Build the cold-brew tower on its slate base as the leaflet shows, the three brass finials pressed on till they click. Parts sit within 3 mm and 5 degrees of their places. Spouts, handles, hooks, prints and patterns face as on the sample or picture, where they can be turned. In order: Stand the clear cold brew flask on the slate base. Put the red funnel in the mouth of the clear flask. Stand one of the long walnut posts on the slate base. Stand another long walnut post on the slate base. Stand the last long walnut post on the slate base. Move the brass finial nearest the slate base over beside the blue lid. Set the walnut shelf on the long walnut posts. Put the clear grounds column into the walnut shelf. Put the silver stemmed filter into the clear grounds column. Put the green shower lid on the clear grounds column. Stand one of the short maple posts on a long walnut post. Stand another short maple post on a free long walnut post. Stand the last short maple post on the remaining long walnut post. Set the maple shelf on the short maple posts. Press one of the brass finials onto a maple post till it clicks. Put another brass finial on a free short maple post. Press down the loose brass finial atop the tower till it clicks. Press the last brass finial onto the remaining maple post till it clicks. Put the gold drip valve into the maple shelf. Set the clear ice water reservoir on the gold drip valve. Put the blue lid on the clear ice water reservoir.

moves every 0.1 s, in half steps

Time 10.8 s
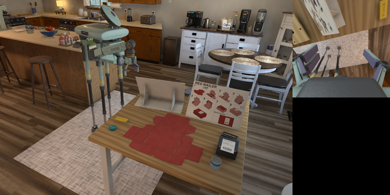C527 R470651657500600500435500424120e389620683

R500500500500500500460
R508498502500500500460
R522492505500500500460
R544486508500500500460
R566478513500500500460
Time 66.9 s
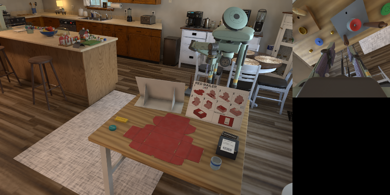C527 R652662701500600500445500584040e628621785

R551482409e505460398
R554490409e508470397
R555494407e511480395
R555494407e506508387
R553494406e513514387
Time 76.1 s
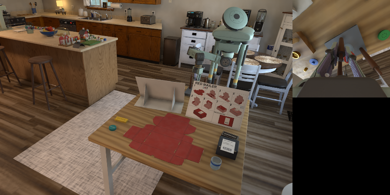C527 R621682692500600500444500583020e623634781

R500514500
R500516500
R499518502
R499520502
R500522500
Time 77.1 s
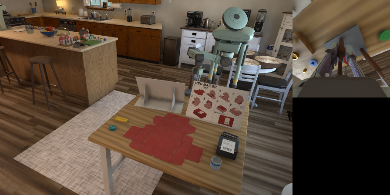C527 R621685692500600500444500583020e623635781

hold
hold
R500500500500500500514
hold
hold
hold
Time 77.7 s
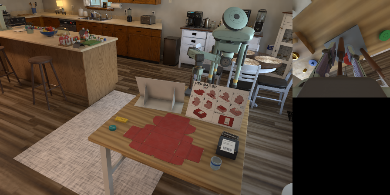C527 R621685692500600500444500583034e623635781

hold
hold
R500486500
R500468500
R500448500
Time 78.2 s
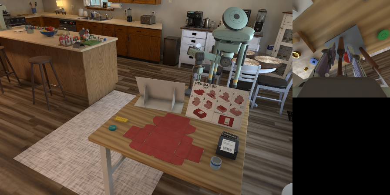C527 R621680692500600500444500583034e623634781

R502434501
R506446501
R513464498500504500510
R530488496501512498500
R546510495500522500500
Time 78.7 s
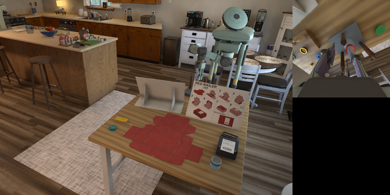C527 R626670691500600500450500586041e625628779

R557528495500528500500
R566536492500534500500
R568542491500536500500
R567544493500536500500
R563550493501536498500
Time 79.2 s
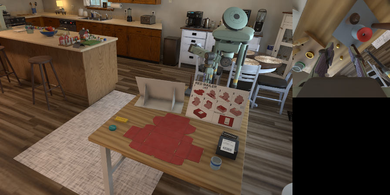C527 R643681689499600500480500598044e625627777

R558556493499538497500
R548562494498538499500
R539568496500536500500
R529570497500534500500
R517564498498530499500
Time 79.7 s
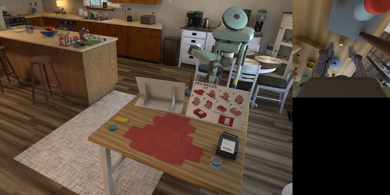C527 R654699688500600501513499599044e624629772

R507554499498518499500
R504542500498508499500
R500524500
R500512500500500500500
hold
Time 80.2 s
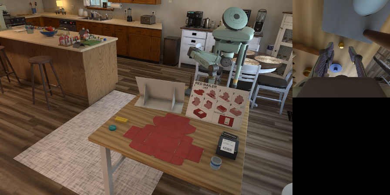C527 R655707688500600500520500598044e622633771

hold
hold
R497508501
R499518502
R499530502
R500536500
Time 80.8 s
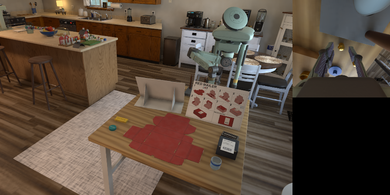C527 R655712688500600500519500598044e622635771

R500532500
R500522500
R500510500
hold
hold
R500500500500500500468
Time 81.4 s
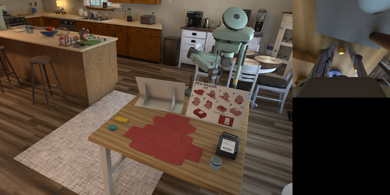C527 R655716688500600500519500598044e622638770

hold
hold
hold
hold
hold
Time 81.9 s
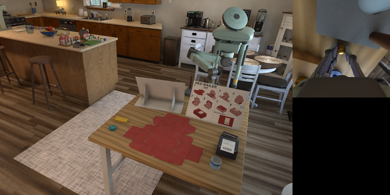C527 R655716688500600500519500598020e622638770

hold
hold
hold
hold
hold
R500500500500500500490
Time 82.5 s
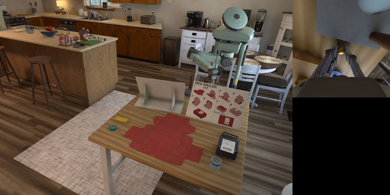C527 R655716688500600500519500598020e622638770

hold
hold
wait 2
R502484501
R505466503500496500500
R520448506500486500500
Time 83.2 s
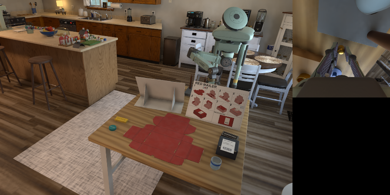C527 R655712688500600500518500598019e622636771

R541440508500476500500
R569454515500470500500
R593474521500466500500
R606486523501464498500
R606496523501464498500
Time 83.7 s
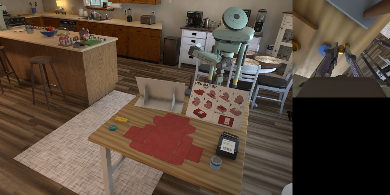C527 R675702692500600500490500599019e623630766

R591518522501468498500
R568536516501472498500
R543544509501480498500
R519544503500490500500
R506530501
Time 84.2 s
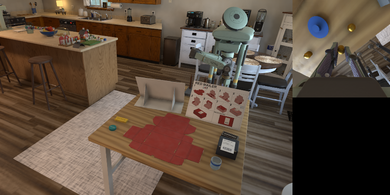C527 R691710696500600500468500595019e624633754

R500514500
R500504500
hold
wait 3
R500502500
R500508500
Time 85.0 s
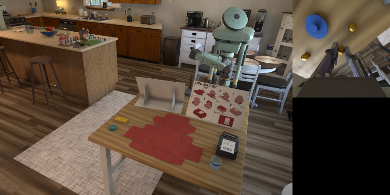C527 R691712696500600500468500595019e624634753

R500510500
R500510500
R500510500
R500512500
R500510500
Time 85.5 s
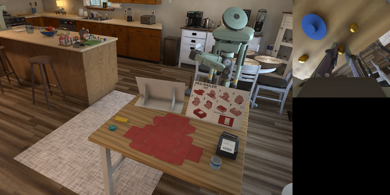C527 R691716696500600500468500595019e623635752

R500510500
R500500500
hold
hold
hold
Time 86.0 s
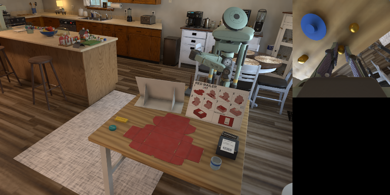C527 R691716696500600500468500595019e623635752

hold
hold
R500500500500500500514
hold
hold
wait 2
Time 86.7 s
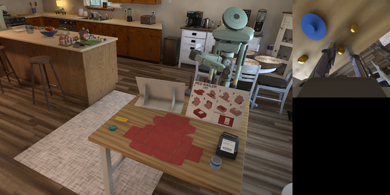C527 R691716696500600500468500595034e623635752

hold
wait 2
R500484500
R500468500500498500500
R500456500500490500500
R501452498500482500540
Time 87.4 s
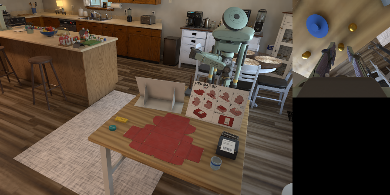C527 R691710696500600500465500594034e624632754

R501458498500474500540
R504464497501468498540
R504466497501464498536
R505468496500464500500
R506468494499464502500
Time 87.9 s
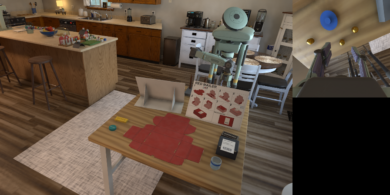C527 R692699695500600500439500579064e624630755

R507468492500464500500
R507468492502462501500
R507468492502462501500
R507468492500464500500
R508470493500464500500
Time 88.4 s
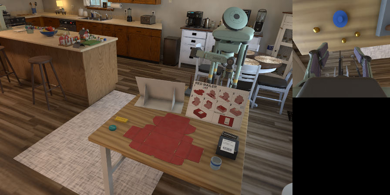C527 R694690693500600500416500554075e625630752

R509470491500464500500
R510470490500464500500
R510470490500464500500
R510470490500464500500
R511472488500464500500
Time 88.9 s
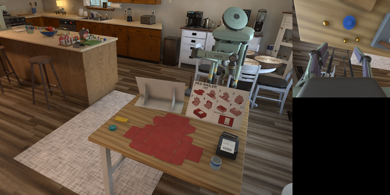C527 R697682691500600500402500521075e626630746

R511472488500464500500
R511472488500464500500
R511472488500464500500
R514470487500464500500
R514472487500466500500
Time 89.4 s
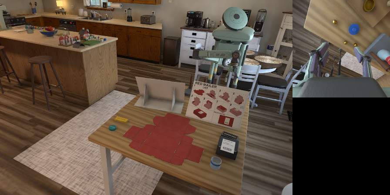C527 R700674687500600500401500487075e628630739

R511474488500468500500
R511476488500470500500
R511478488500482500500
R513478489500492500500
R508486493
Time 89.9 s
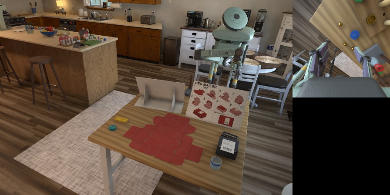C527 R703667684500600500406500466075e631629733

hold
hold
hold
B501499498
B502495491
B505489480
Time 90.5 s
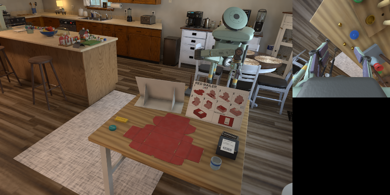C527 R701667684500600500406500467075e629629734

B507482470
B509476460
R497500501 B511472452
B513468444
B514464437
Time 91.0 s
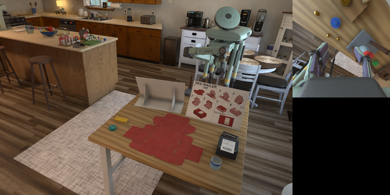C527 R666667693500600500401500483075e603629754

B514461433
B515459430
B515457427
B515458428
B515459429
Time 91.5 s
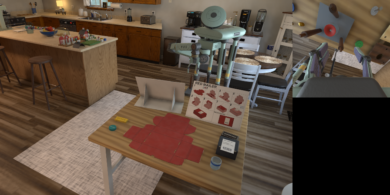C527 R612667722501600500400501510075e567629798

B515460431
B514462436
B513465440
B511470448
B510474454
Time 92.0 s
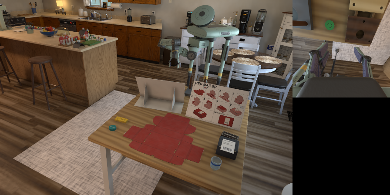C527 R572667758501600500405501533075e547629842

B508479463
B506485473
B504492485
hold
hold
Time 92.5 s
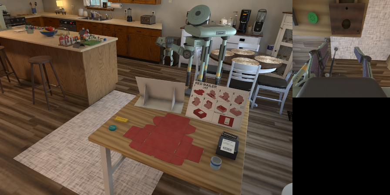C527 R560667774500600500409501541075e542629859

hold
hold
hold
R499512488
R499528477
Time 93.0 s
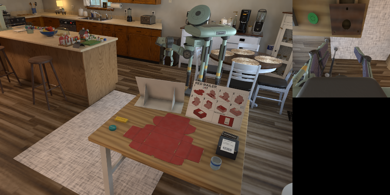C527 R560668772500600500409500541075e541629858

R499550461
R498570449
R497586446500498500500
R499594452
R500598462
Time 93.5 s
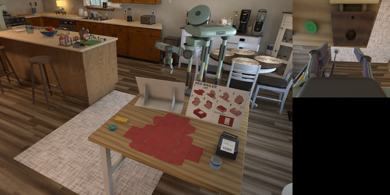C527 R559687760501600501408500540075e537637847

R499596472
R500576484
R501554494
R501530498
R500514500
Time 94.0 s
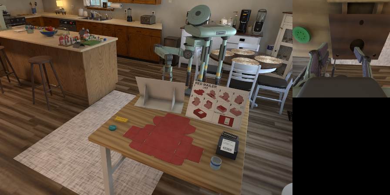C527 R559705756500600500408500540075e535645843

R500504500
hold
hold
R500508500
R503516499
R503522499
